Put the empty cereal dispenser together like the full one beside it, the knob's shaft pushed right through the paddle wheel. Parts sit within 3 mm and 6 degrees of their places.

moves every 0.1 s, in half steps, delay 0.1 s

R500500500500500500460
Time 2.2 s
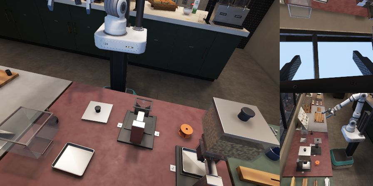C541 R447533389517546413598501520110e473446502

R500508492504500498460
R500522480510500496460
R503542464518502492460
R507556452526502491460
R513568442530502489460
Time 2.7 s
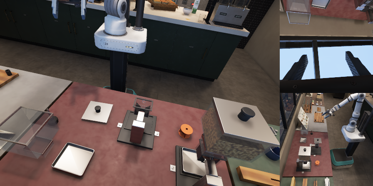C541 R448539384518553417598496519075e470446496

R516578434530502491460
R518584432530504493462
R520584432528506495500
R522584434526508497500
R524584437524510499500
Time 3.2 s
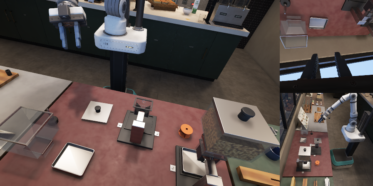C541 R452560367520572434598484513030e462452471

R526584437520510500500
R527584439516510502500
R529584441514510504500
R531584441512510504500
R529574447508508504500
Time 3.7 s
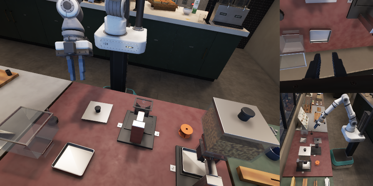C541 R459583350513583445599485501023e462464446

R525562457506508506500
R505538468500510510500
R479514475496512514500
R455496477492514520500
R443490477489516526500
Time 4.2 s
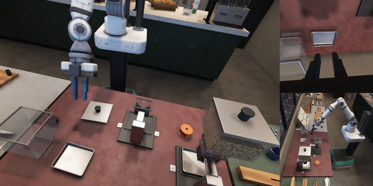C541 R460594340501584446599493492023e466474433

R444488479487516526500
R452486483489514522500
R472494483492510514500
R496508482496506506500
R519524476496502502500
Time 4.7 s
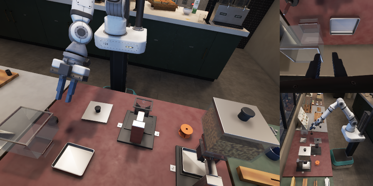C541 R449592335481577440598509480023e466476431

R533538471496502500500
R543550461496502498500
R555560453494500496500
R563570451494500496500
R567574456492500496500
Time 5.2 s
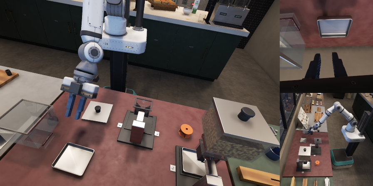C541 R460605326481575437597507479023e471486422

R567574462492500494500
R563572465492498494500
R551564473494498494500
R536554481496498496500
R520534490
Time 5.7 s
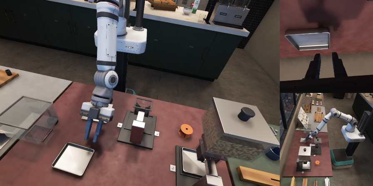C541 R475623317485572433598501479023e479505411

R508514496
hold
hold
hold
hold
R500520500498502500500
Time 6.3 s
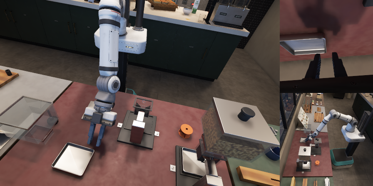C541 R477627316486572432598500479023e481509410

R498540500498504500500
R498546494500504500500
R496536486500504500500
R494528482
R494524480
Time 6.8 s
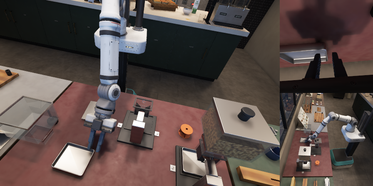C541 R476635314483572432597500476023e481516407

R494522482
R496518484
hold
hold
R500500500
